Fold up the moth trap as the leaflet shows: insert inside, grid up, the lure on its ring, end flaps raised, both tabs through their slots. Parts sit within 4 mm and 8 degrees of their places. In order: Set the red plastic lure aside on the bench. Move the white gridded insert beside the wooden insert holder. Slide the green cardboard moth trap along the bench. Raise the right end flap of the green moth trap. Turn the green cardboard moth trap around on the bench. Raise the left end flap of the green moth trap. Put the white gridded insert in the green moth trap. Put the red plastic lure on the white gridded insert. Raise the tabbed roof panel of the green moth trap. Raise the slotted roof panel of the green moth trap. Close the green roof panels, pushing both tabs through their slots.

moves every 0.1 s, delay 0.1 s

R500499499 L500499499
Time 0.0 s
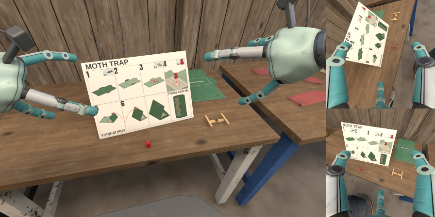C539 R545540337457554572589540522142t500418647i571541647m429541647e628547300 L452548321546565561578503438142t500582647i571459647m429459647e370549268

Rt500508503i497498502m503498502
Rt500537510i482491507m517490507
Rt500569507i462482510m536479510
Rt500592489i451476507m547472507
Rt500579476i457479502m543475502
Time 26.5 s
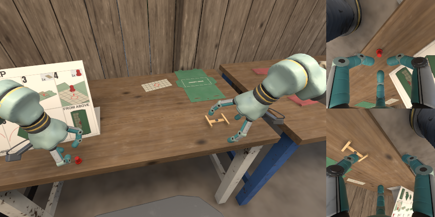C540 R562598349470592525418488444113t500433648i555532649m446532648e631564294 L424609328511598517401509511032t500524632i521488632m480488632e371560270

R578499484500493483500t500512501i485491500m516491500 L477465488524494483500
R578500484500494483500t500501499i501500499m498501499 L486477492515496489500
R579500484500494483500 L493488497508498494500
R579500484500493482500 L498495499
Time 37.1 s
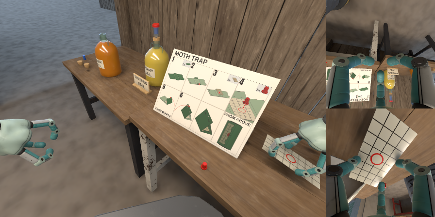C539 R593604320474596507437489423084t500442647i538525646m462525646e645546256 L417597325527587542404525509032t500524632i521488632m480488632e360563246

R423486509502505511500
R423485511502505512500t500510499i495494499m505495499
R425486512502505512500t500504500i504502501m495502501
R427486512502505511500
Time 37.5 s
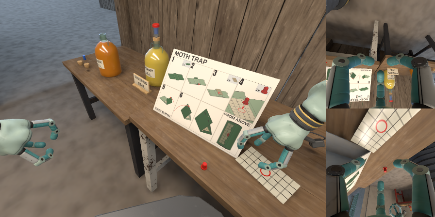C539 R568600322464593510435483426072t500450647i535521646m465521645e642552271 L417597325527587542404525509032t500524632i521488632m480488632e361563246

R446489508502503508500
R468493504501502505500
hold
hold
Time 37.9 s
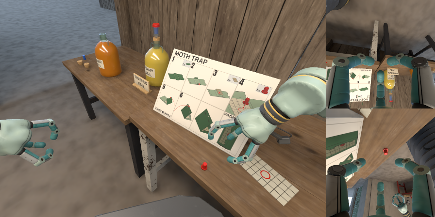C539 R548596326456589513434477429078t500453647i540523647m459523647e636558287 L417598325527587542404525509032t500524632i521488632m480488632e361563245

hold
hold
hold
R500499499 B498500494
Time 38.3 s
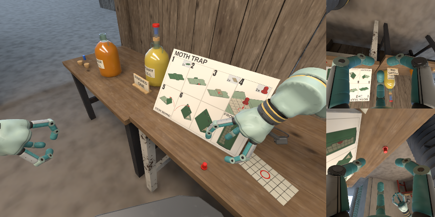C539 R547596326455588513434477429078t500453647i540523647m459523647e636558288 L417597325527586542404525509032t500524632i521488632m480488632e361563245

B495500484
B492500472
B489500461
B486500450
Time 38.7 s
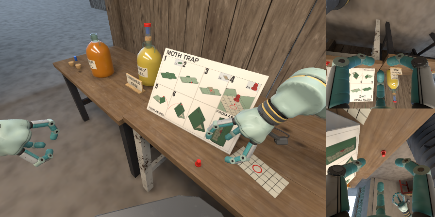C540 R547596326455588513434477429078t500453647i540523647m459523647e635558290 L418598325527586542404525509032t500524632i521488632m480488632e360563243

B483500442
B480500434
B479500428
B478500424
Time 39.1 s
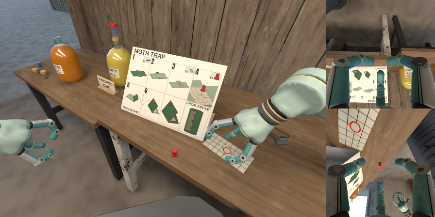C540 R547596326455588513434477429078t500453647i540523647m459523647e634558292 L417598325527587542404525509032t500524632i521488632m480488632e360563242

B477500422
B477500420
B477500421
B478500425
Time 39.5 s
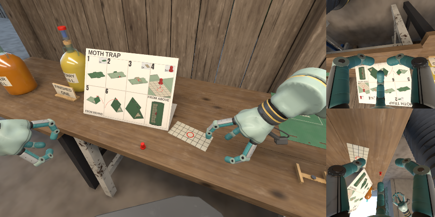C539 R547596326455588513434477429078t500453647i540523647m459523647e636558287 L417597325527587542404525509032t500524632i521488632m480488632e360563245

B479500430
B481500436
B484500443
B487500453
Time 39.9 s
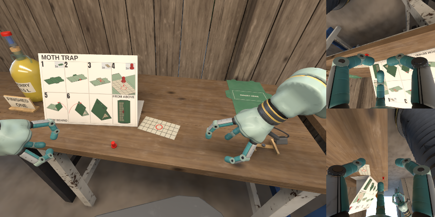C539 R547596326455588513434477429078t500453647i540523647m459523647e634558291 L417597325527587542404525509032t500524632i521488632m480488632e360563244

B489500463
B492500475
B496500486
hold
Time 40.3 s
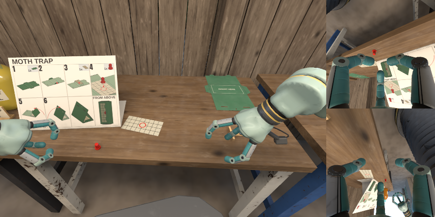C539 R547596326455588513434477429078t500453647i540523647m459523647e635558289 L417597325527587542404525509032t500524632i521488632m480488632e360563245

hold
hold
hold
hold
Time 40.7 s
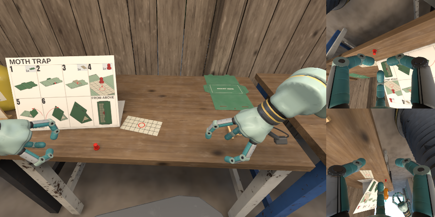C539 R547596326455588513434477429078t500453647i540523647m459523647e636558288 L417598325527587542404525509032t500524632i521488632m480488632e361563245

hold
hold
hold
R489499505502498498500t500492500i508504500m493504500
R477500511505496496500t500484500i515509500m486508500
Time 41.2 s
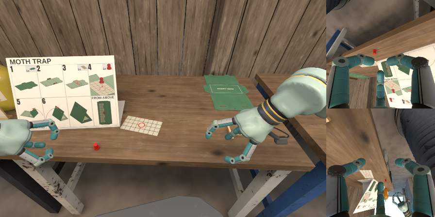C539 R547596326455588513434477429078t500453647i540523647m459523647e636558288 L417597325527586542404525509032t500524632i521488632m480488632e361563245

R461501520508492493500t500481500i518510500m483510500
R449502527510490491500
R440502532512488490500
R436501534514488489500i502501499
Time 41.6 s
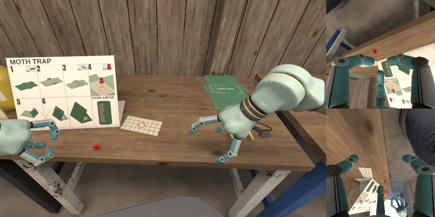C539 R537597332459590516438486423115t500434647i557533647m444533647e626562302 L417597325527587542404525509032t500524632i521488632m480488632e360563246

R435501534514487489500
R435501534515487489500
R435501534514487489500
R435502534514487489500
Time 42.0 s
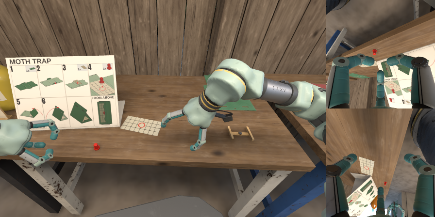C539 R519598342467591523448503415119t500432647i559534647m441534647e604562323 L417598325527587542404525509032t500524632i521488632m480488632e361563245

R438502533514488489500
R442502531513489490500
R454501525511491492500
R466500518508493495500
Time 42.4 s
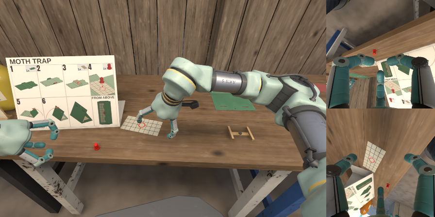C539 R496599355475591534464524410119t500432647i559534646m441534647e580557334 L418598325527587542404525509032t500524632i521488632m480488632e361562245

R481499510
R492499504503498499500
hold
hold
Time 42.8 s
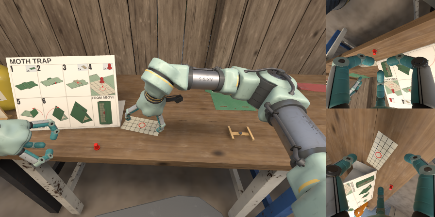C539 R487599360477589539471532410119t500432647i559534646m441534647e571555336 L418598325527586542404525509032t500524632i521488632m480488632e361562245

R501499499
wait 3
R503499500
hold
hold
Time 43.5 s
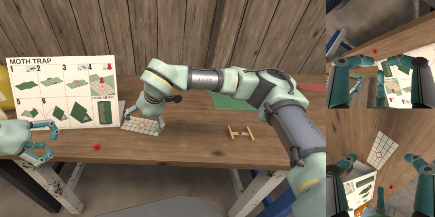C539 R487600360477589539471532410119t500432647i559534646m441534647e571555336 L418598325527586542404525509032t500524632i521488632m480488632e361563245

R502499499
hold
hold
R498510505493500496500
R494522511486500492500
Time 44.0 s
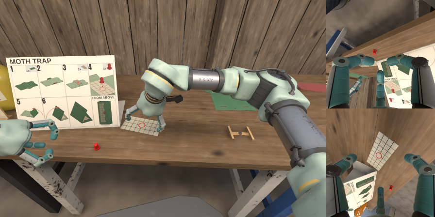C539 R488600360477589539471532410119t500432647i559534646m441534647e571555336 L418598325527586542404525509032t500524632i521488632m480488632e361563245

R490534517478500488500
R488541520475500485500
R489540519475500486500
R490533515479500488500
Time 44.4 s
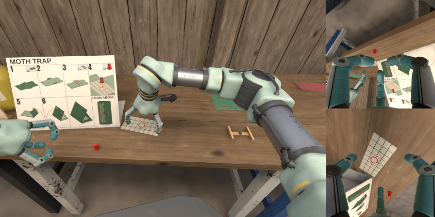C539 R485610364488597520474517405119t500432647i559534646m441534647e561557337 L418598325527586542404525509032t500524632i521488632m480488632e361563245

R494522510486501492500
hold
hold
R501500500499500500500
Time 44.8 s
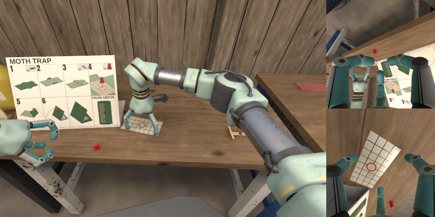C540 R483619368500600501475501403119t500432647i559534646m441534647e547558337 L418598325527586542404525509032t500524632i521488632m480488632e361562245

hold
hold
hold
R501505500
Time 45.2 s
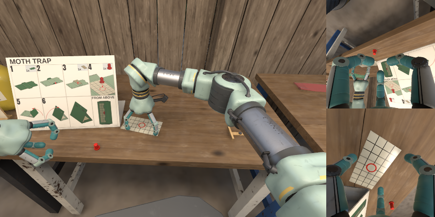C539 R483619368500600500475500403119t500432647i559534646m441534647e546558337 L418597325527586542404525509032t500524632i521488632m480488632e361562245

R501511500
R501515500
R501514499
hold
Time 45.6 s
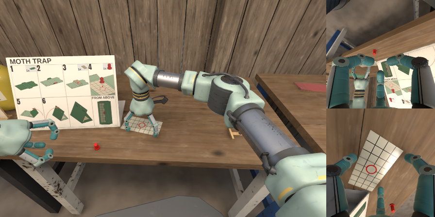C539 R483622368500600500475500403119t500432647i559534646m441534647e546560337 L418598325527586542404525509032t500524632i521488632m480488632e361562245

hold
R502501499
Rt500506500i496498500m503498500
Rt500513500i489494500m510494500
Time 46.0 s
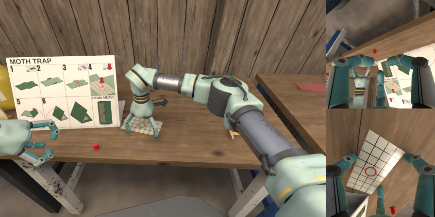C539 R483624369500600500475500403119t500432647i559534646m441534647e546562337 L418597325527586542404525509032t500524632i521488632m480488632e361562245

hold
Ri489493500m511494500
Rt500505500i489493501m505497501
Rt500504500i499499500m499500500
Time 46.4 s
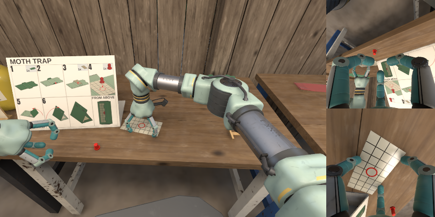C539 R483624369500600500475500403100t500443647i550529646m450530646e546562337 L418598325527586542404525509032t500524632i521488632m480488632e361563245

Rt500505500
Rt500507500i502501500
Rt500497500i498498500m502499500
Rt500501500i493495500m507495500
Rt500502500i491493500m509494500
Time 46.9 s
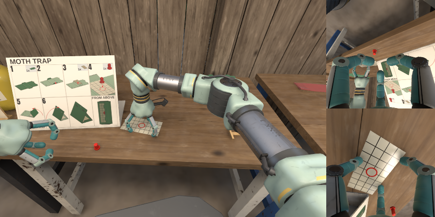C539 R483624369500600500474500403097t500446647i548529646m450530646e546561337 L418598325527586542404525509032t500524632i521488632m480488632e361563245

R501501499t500505500i490494500m509494500
Rt500507500i492494500
Rt500508500
Ri494494500m505495500
Ri494493500
hold
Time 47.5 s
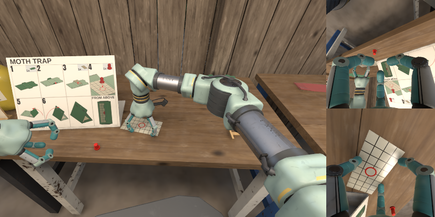C539 R482624369500600499475499403092t500444647i544527646m454528646e546561337 L418598325527586542404525509032t500524632i521488632m480488632e361563245

R502499499
R502496499m504494500
R502491499
R501484499i496492500m503494500
R505476498501501500500
R513469496502504500500t500508500i499493500m502493500
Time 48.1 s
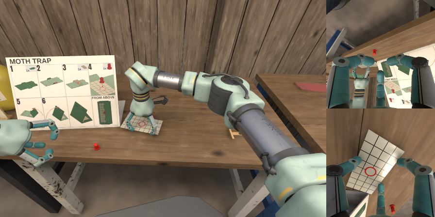C540 R483621368500600500475500403090t500443647i542526647m455527646e546560337 L418598325527586542404525509032t500524632i521488632m480488632e361562245

R529469493504509501500
R549474489506515501500
R567482485507520502500
R576487483508523502500
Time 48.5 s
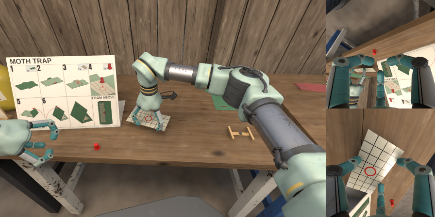C539 R493613366500600505464504407090t500442647i542525647m455526647e556555337 L418598325527586542404525509032t500524632i521488632m480488632e361562245

R579489482508524502500
R579490482508524501500
R579489482508524501500
R578489482509524501500
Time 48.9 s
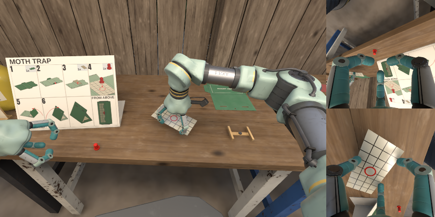C539 R518609361500599515440512421090t500442647i542525647m455526647e582555333 L418597325527586542404525509032t500524632i521488632m480488632e361562245

R579489481509524502500
R579490481509524502500
R579490482508524502500
R578490482508524501500
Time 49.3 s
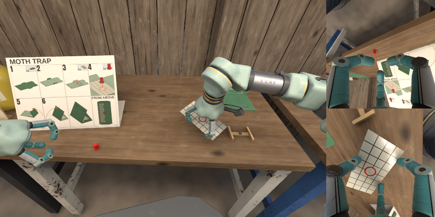C539 R544606356503597525421517441090t500442647i542525647m455526647e606554321 L417597325527586542404525509032t500524632i521488632m480488632e361563245

R578489482508524501500
R578489482509524501500
R578489482509524501500
R578490482509525501500
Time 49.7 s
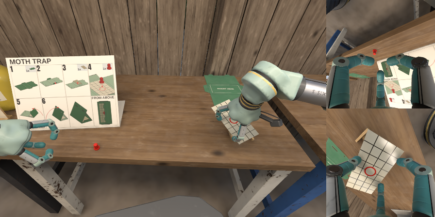C539 R569603351509594532408520467090t500442647i542525647m455526647e625554304 L417597325527586542404525509032t500524632i521488632m480488632e361563245

R576490482509524501500
R574490482509523501500
R565491484508520501500
R552492487506516501500
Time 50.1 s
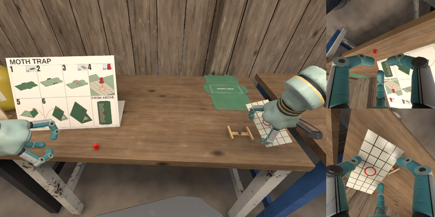C539 R594600346517591538402520495090t500442647i542525647m455526647e638554282 L417597325527586542404525509032t500524632i521488632m480488632e360563245

R534494492504511500500
R518496496
R507498498
R502499499500501500500
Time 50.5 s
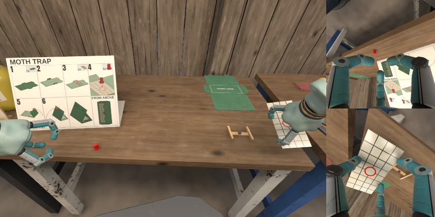C539 R606598344521589540402520508090t500442647i542525647m455526647e642553270 L417597325527587542404525509032t500524632i521488632m480488632e360563246

hold
hold
R502508502492500505500
R505519506483500509500
R508530510475501514500
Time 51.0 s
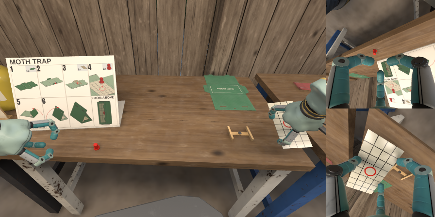C539 R606599344520590538402519508090t500442647i542525647m455526647e643553270 L417597325527586542404525509032t500524632i521488632m480488632e361563246

R509536512472501516500
R509538510475501515500
R507538507481500512500
R504535503488500507500
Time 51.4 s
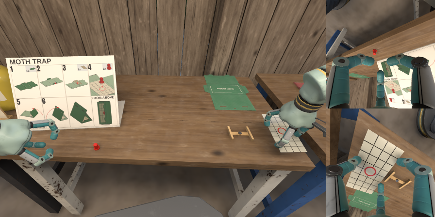C539 R608609346507599514400506505090t500442647i542525647m455526647e640555279 L417597325527587542404525509032t500524632i521488632m480488632e361563245

R501531501
R500523500
R500516499
hold
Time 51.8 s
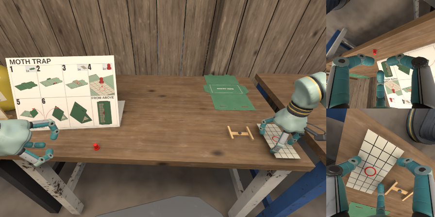C539 R609620347499600499400499505090t500442647i542525647m455526647e638557283 L417597325527587542404525509032t500524632i521488632m480488632e360563245

Rt500507500i499496500m501496500
Rt500502500i500498500m500498500
Rt500499500i501500500m499500500
Rt500497500i502501500m498501500
